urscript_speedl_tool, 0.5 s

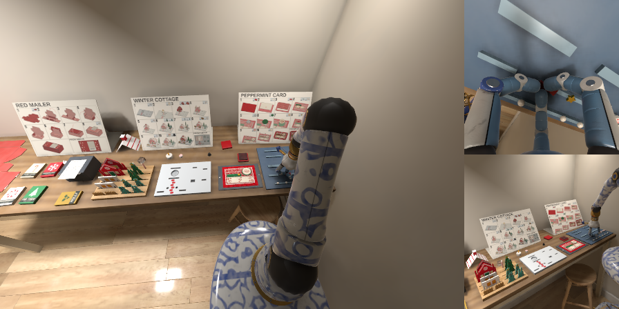R 281 707 474, 0 100 0, 100 0 8, 6, tips 0 -11 132, 11 6 133, -9 4 132. Base. Head -5 49. Camera 726, 0 76 65, 100 0 0

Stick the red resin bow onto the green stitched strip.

speedl(in_tool([0.008, -0.101, -0.048, 0.00, 0.00, 0.00]), a=5)
rq_move(255)
set_thumb([0.000, 0.000, 0.000])
set_index([0.000, 0.000, 0.000])
set_middle([0.000, 0.000, 0.000])
set_base([0.000, 0.000, 0.000])
set_head([0.00, 0.00])
